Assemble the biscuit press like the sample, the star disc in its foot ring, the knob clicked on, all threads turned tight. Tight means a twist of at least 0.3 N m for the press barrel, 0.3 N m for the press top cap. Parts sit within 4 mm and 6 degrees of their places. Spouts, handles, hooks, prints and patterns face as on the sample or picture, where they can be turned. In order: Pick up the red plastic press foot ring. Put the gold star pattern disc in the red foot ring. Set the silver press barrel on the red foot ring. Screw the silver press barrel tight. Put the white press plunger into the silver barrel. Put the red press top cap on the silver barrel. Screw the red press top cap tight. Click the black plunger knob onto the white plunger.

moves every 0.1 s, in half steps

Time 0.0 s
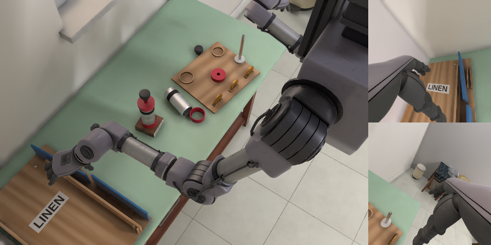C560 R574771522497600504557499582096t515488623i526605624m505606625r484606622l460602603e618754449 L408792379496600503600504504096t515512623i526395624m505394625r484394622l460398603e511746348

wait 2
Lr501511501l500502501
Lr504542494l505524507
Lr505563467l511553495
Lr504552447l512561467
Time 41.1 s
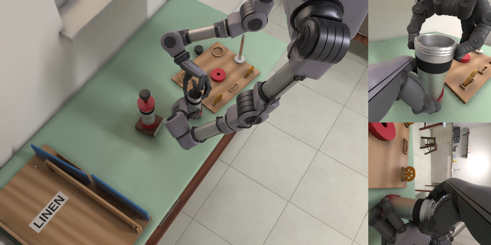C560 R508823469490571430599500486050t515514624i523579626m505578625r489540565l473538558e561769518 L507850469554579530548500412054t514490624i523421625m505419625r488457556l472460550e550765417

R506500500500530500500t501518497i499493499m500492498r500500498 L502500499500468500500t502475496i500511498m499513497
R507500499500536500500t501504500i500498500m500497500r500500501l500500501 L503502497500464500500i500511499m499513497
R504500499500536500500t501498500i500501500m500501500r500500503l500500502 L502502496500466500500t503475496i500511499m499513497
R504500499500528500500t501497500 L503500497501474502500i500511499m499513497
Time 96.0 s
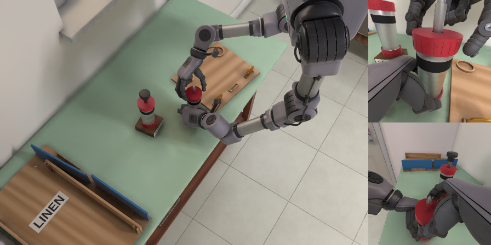C560 R506819469523586456411501454070t514505624i524589626m505590626r488542558l472539552e593769517 L507849469513576563598500481053t516487625i523421625m505418625r488457556l472460551e589770422

R500498503t501500500i500501500m500501500l500498505
R491488518i500497500m500498500r500499504l500499504
R483480538498498501500t501503500i500499500m500499500r500500503l500500503
R472478563500496503500t501506500i500497500m500496500r500500502
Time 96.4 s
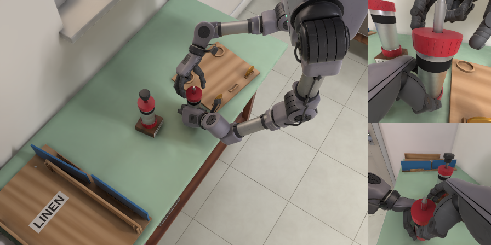C560 R505817472523586455411500454070t515505624i524590625m505591626r489540565l473537558e592770521 L507849469512576563598500481053t516487625i523421625m505418625r488457556l472460551e589770422

R469482581501496504500i499494500m500493500
R473492591501494504500t500505500i499490500m500490500
R482502599501494504500t500505500i500495500m500495500
R490512600501494502500t500505500i500495500m500495500
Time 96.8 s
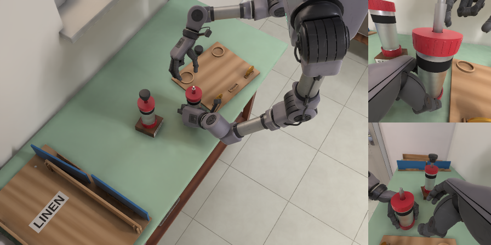C560 R499815491522587457413498450056t515511624i524582626m505582626r489540566l473538559e586769539 L507849469512576563598500481053t516487625i523421625m505418625r488457556l472460551e589770422

R502520601501494502500t500504500i500497500m500497500
R509526600503494500500t500507500i500495500m500495499r500500499 Lt504452483m500524494
R518530598503494497500t499500500i500499500m500498500r500499500
R519530594503494497500t500504500i500498500m500497500r500499500
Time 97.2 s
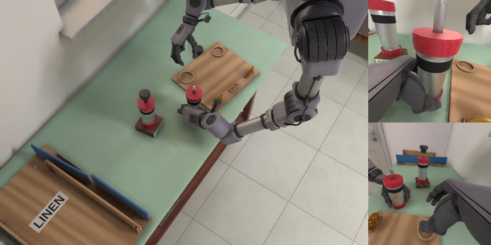C560 R501820513525588459416499446046t515517624i523578626m505578625r489540566l473538559e585765556 L507849469512576563598499481053t515487625i523421625m505418625r488457556l472460551e589770422

R521528593504494499500t500498500i500501500m500501500r500500501
R522530597504494499500
R521528595504496499500
R518526595504498502500
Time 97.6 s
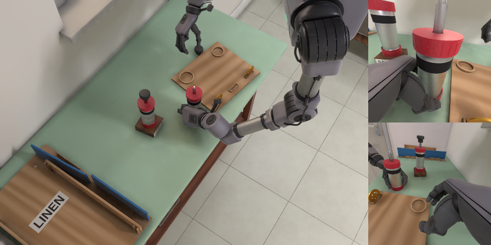C560 R506826533527589462418501443048t515515624i523578626m505579625r489540567l473538559e586759567 L507849469512576563598499481053t515487625i523421625m505418625r488457556l472460551e589770422

R515526592505498503500
R512526582
R510526565503500503500
R511530541503500503500
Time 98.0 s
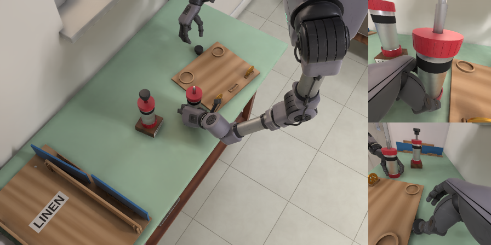C560 R508831551525590464418500442048t515515624i523579626m505579625r489540567l473538559e584756573 L507849469512576563598500481053t515487625i523421625m505418625r488457556l472460551e589770422

R511532519
R507522505
hold
R500500500501500502500
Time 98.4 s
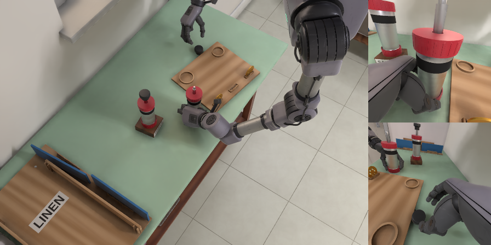C560 R510836553525590465418500442048t515515624i523579626m505579625r489540567l473538559e584757572 L507849469512576563598500481053t515487625i523421625m505418625r488457556l472460551e589770422

hold
hold
R505520493
R510538487
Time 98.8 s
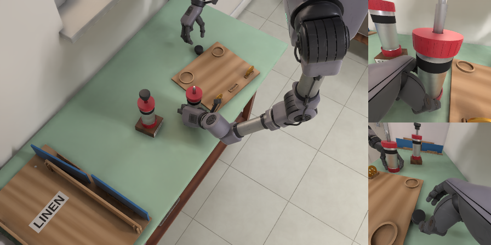C560 R510837553524591465418500442048t515515624i523579626m505579625r489540567l473538559e584757571 L507849469512576563598500481053t515487625i523421625m505418625r488457556l472460551e589770422

R513544481
R510538484t500502500i500498500m500498500
R508530488t500505500i500495500m500495500
R505522490
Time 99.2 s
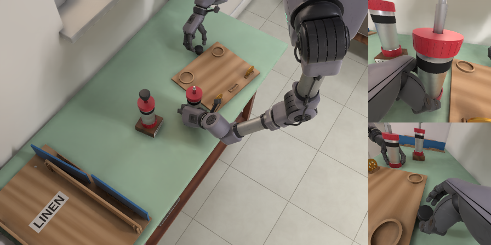C560 R513845550524590465418500442045t515517624i523577626m505577625r489540567l473538559e582760566 L507849469512576563598500481053t515487625i523421625m505418625r488457556l472460551e589770422

R502512496t500505500i499495500m500495500
Rt500504500i499494500m500495500
Rt500504500m500495500
R500500500t500504500i499494500m500495500
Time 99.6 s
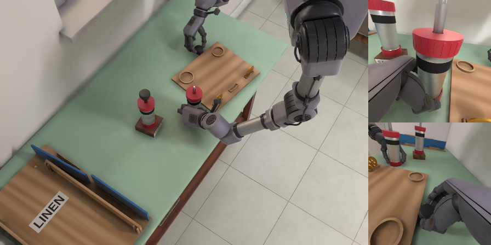C560 R513847549524591465418500442035t515521624i523570626m505571625r489540567l473538559e582761565 L507849469512576563598500481053t515487625i523421625m505418625r488457556l472460551e589770422

Rt500506499i500496499m500497499r500500499
Rt502523494i499489497m500490496r500500497l500500498
R500496500t504538486i499482494m500484493
R498478494t505542482i498479493m500481492r500500497l500500497
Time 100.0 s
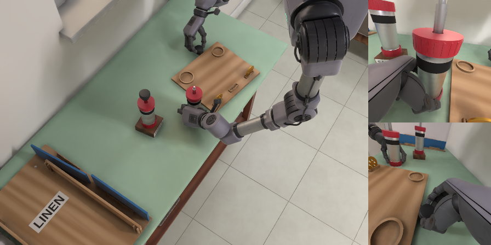C560 R513847549524591465418500442031t515523624i522569625m505569625r489540564l473538558e582761565 L507849469512576563598500481053t515487625i523421625m505418625r488457556l472460551e589770422

R496458483500498500500t505542482i498477492m500480492r500500497
R494446456499496498500m500479491r500500497l500500498
R492440428497494497500r500500497l500500498
R490444411497494497500r500500497l500500498
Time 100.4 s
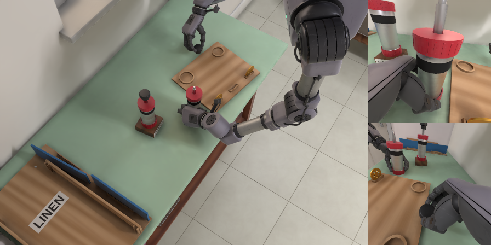C560 R512836540526590466420500440030t515524624i522568625m505569625r489540561l473538555e587759567 L507849469512576563598500481053t515487625i523421625m505418625r488457556l472460551e589770422

R489444404497494500500
R491446403498494501500r500501497l500501498
R492444407
R493440406500496500500
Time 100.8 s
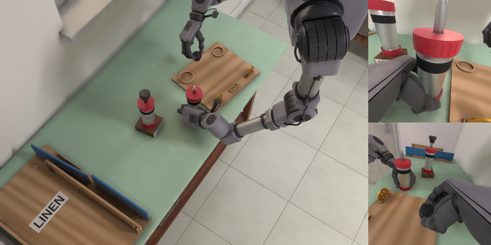C560 R510825520527590467422500437030t515524624i522568625m505569625r488541557l473539553e590762561 L507849469512576563598500481053t515487625i523421625m505418625r488457556l472460551e589770422

R493440406r500501499l500501498
R493438406500498503500
R495440405
R498444408498498501500r500501499l500501499
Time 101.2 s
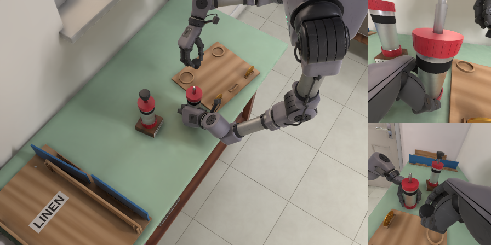C560 R509812500526591468423500436029t515524624i522568625m505569625r488542556l472540551e590767549 L507849469512576563598500481053t515487625i523421625m505418625r488457556l472460551e589770422

R496446406
R495446405
R493450411
R492456423
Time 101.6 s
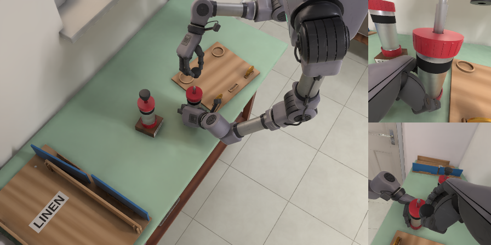C560 R507801480526591467423499436029t515524624i522568625m505569625r488543556l472540550e589770529 L507849469512576563598500481053t515487625i523421625m505418625r488457556l472460551e589770422

R492468436
R495488451
R497504469500498497500
R500508484
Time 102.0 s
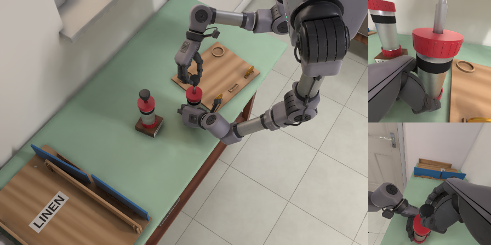C560 R506797469527591468424500435029t515524624i522568625m505569625r488543556l472540550e587770515 L507849469512576563598500481053t514487625i523421625m505418625r488457556l472460551e589770422

hold
hold
hold
R500508500
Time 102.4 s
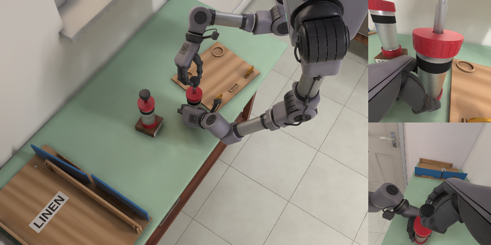C560 R506798469528591468424500435029t515524624i522568625m505569625r488543556l472540550e587770515 L507849469512576563598500481053t514487625i523421625m505418625r488457556l472460551e589770422

R498516501
R498516501497502500500
R498512501
R500512500500500500500
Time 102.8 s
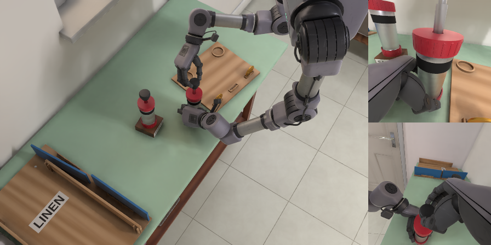C560 R506801469528590466423499436029t515524624i522568625m505569625r488543556l472540550e587770515 L507849469512576563598500481053t514487624i523421625m505418625r488457556l472460551e589770422

R500512500
R500508500
hold
Lt507452483m500524493
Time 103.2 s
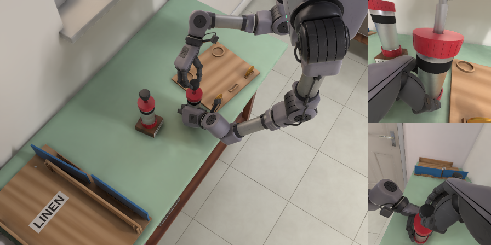C560 R506802469527590467424499435029t515524624i522568625m505569625r488543556l472540550e587770516 L507849469512576563598500481053t514487625i523421625m505418625r488457556l472460551e589770422

hold
hold
R500504500
R500510500
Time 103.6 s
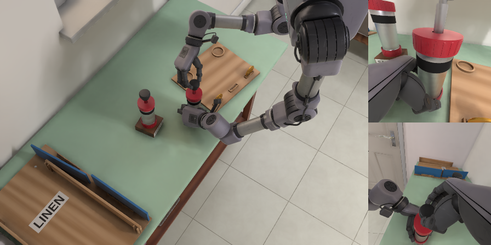C560 R506803469527590467424499435029t515524624i522568625m505569625r488543556l472540550e587770516 L507849469512576563598500481053t515487625i523421625m505418625r488457556l472460551e589770422

R500512500
R500512500
R500514500
R503518500
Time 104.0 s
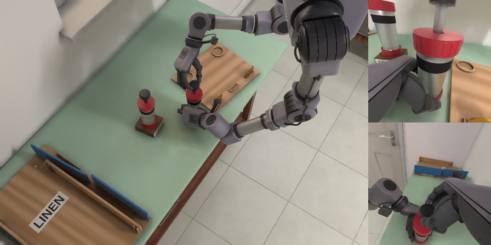C560 R506804469527590466424499436030t516524624i522569625m505569625r488543556l472540550e587770516 L507849469512576563598500481053t515487625i523421625m505418625r488457556l472460551e589770422

R503520500
R503524500
R503528500
R506532500
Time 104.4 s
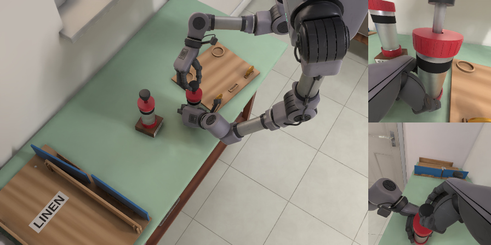C560 R505805468527590466424498435029t518523624i522568625m505568624r488543556l472540550e587770516 L507849469512576563598500481053t515487625i523421625m505418625r488457556l472460551e589770422

R507532502
R507532502
R502500499500500500500
hold
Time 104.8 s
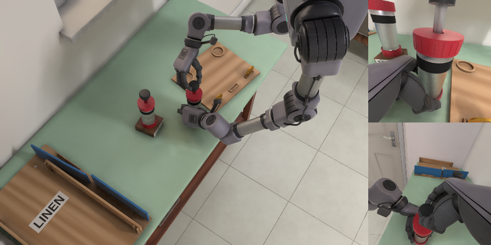C560 R505804469527590466424499435029t518523624i522568625m505567624r488543556l472540550e587770516 L507850469512576563598500481053t515487625i523421625m505418625r488457556l472460551e589770422

hold
L502500499
hold
hold
R500496500
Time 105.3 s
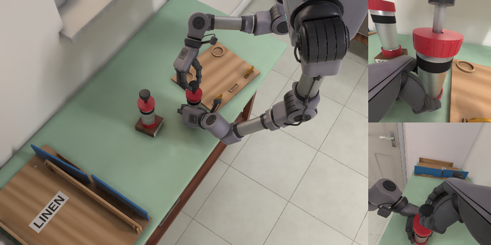C560 R505804468527590466424498435029t517523624i522568625m505568624r488543556l472540550e587770516 L507849469512576563598500481053t515487625i523421625m505418625r488457556l472460551e589770422

R500490500
R500494500
R500504500t503533488i499483495m500485494 Lt504463491i498519497m500518496
R500506500t501512498i500494499m500495499 Lt501487498i499507499m500506499
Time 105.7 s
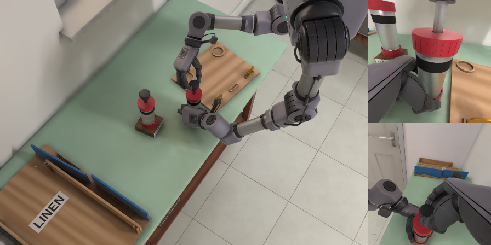C560 R505804469527590466424499435030t517523624i522568625m505568624r488543556l472540550e587770516 L507849469512576563598500481053t515487625i523421625m505418625r488457556l472460551e589770422

Rt500499500i500501500m500501500 Lt500501500i500499500m500500501
Lm500499500
Ri500501500 Li500499500
Rt500500499m500501500 Lt501500500m500499500
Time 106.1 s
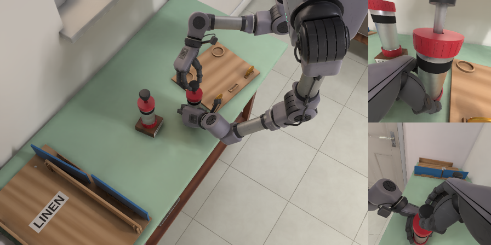C560 R505804468527590466424498435034t517521624i523570625m505570625r488543556l472540550e587770516 L507849469512576563598499481058t515490625i524419626m505416626r488457556l472460551e589770422

Rt500498500i500503500m500503500 Lt501502500i500497500m500498500
Rt499494500i501507500m500507500r500499503l500499502 Lt501505500i501494500m500494500r500501503l500501502
Rt499493500i501507500m500508500r500499505l501498505 Lt500508499i501490499m500489499r500501505l501502505
Rt498495500i500504500m500505501r500499506l501498506 Lt499505500i501494500m500492500r500501505l501503506
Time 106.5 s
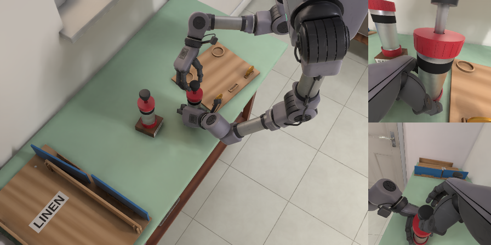C560 R505804468527590466424498435045t516516624i523576626m505576625r488542558l472539553e587770516 L507849469513576563598499481068t516494624i524412625m505410625r488458559l473461553e589770422

R498498501t499500500r500499506l500498505 L499498498t499502500r500501505l500501505
R495486507t499499500i500503500m500503500r500499505l500499504 L496486485t500502500i500497500m500497500r500501505l500500504
R489472515t500496500i501507500m500506500r500499504 L494474468i500498500m500498500r500501504
R481468521l500500502 L490468448i500499500m500499500l500500502
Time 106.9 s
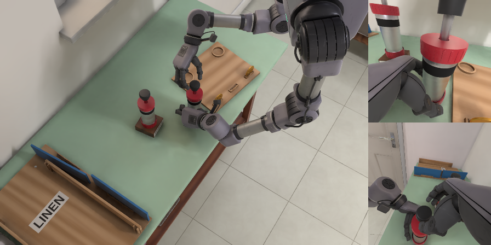C560 R504801470527590466424498435052t515513624i523580626m505580625r489540565l473537558e586770518 L506847465512576563598499481077t515498624i525408625m505404625r489460565l473462558e591770420

R478470527 L487466432501498502500m500501500
R476470528i500501500 L483466425m500503500
R476468528 L484468422m500503500
R478470527 L484472432500502500500m500503500
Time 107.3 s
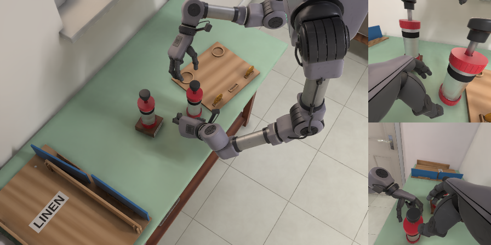C560 R500794476527590466424498435059t515510624i524584626m505584625r489540566l473537559e579771525 L503839450511576564598500482076t515498624i525408625m505406625r489460566l473463559e592770408

R483476523 L489476444
R486482520 L494480456
R489486512 L497484466
R494492508 L499490480
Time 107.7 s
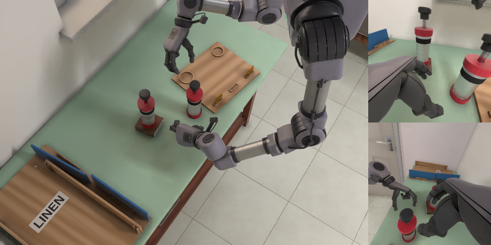C560 R496790480527590466424498435059t515510624i524584626m505584625r489540566l473537559e575771530 L501835440512576564598500481075t515498624i525408625m505408625r489460566l473463559e592769400

hold
hold
hold
hold
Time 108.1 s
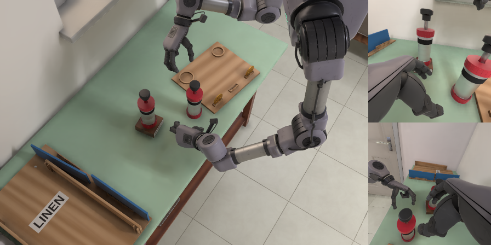C560 R496790480527590466424498435059t515510624i524584626m505584625r489540566l473537559e574771530 L501834439512576564598500481075t515498624i525408625m505408625r489460566l473463559e592769399

hold
hold
hold
hold
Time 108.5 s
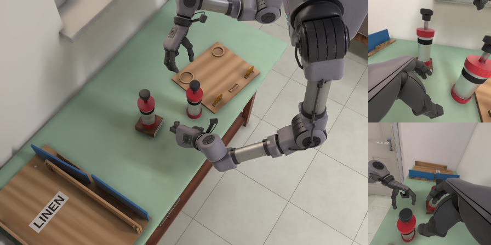C560 R496790480527590466424498435059t515510624i524584626m505584625r489540566l473537559e574771530 L501835439512576564598500481075t515498624i525408625m505408625r489460566l473463559e592769399

hold
hold
hold
hold
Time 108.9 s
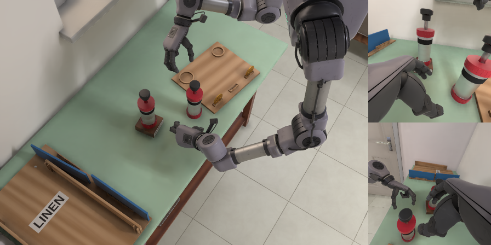C560 R496790480527590466424498435059t515510624i524584626m505584625r489540566l473537559e574771530 L501834439512576564598500481075t515498624i525408625m505408625r489460566l473463559e592769399

done
